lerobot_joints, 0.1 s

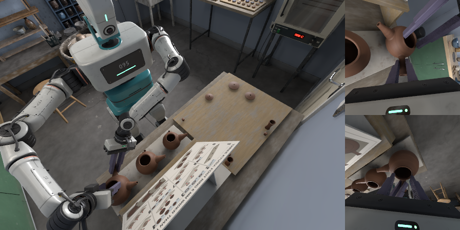R joints 108 41 -123 60 -50 96 45, 486 -327 153, -35 23 -91, -55 -84 0, 54. L joints 97 -13 -110 82 -107 31 113, 414 -295 114, 22 -65 -73, -3 -75 66, 21. Torso joints 370. Base. Camera 758 -133 836, -48 27 -84, 60 80 -9
{"right_j1.pos": 107.5, "right_j2.pos": 41.3, "right_j3.pos": -123.3, "right_j4.pos": 59.9, "right_j5.pos": -49.9, "right_j6.pos": 96.4, "right_j7.pos": 44.8, "right_grip.pos": 42, "left_j1.pos": 96.8, "left_j2.pos": -12.8, "left_j3.pos": -110.4, "left_j4.pos": 81.8, "left_j5.pos": -107.2, "left_j6.pos": 31.1, "left_j7.pos": 113.3, "left_grip.pos": 16, "t1.pos": 369.8, "forward.pos": 0.0, "left.pos": 0.0, "turn_left.pos": 0.0}

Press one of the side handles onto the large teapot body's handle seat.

{"right_j1.pos": 106.7, "right_j2.pos": 41.4, "right_j3.pos": -123.4, "right_j4.pos": 59.7, "right_j5.pos": -49.9, "right_j6.pos": 96.1, "right_j7.pos": 44.5, "right_grip.pos": 42, "left_j1.pos": 96.8, "left_j2.pos": -12.7, "left_j3.pos": -110.2, "left_j4.pos": 81.9, "left_j5.pos": -107.2, "left_j6.pos": 31.1, "left_j7.pos": 113.2, "left_grip.pos": 0, "t1.pos": 368.6, "forward.pos": -0.1, "left.pos": 0.0, "turn_left.pos": 0.0}
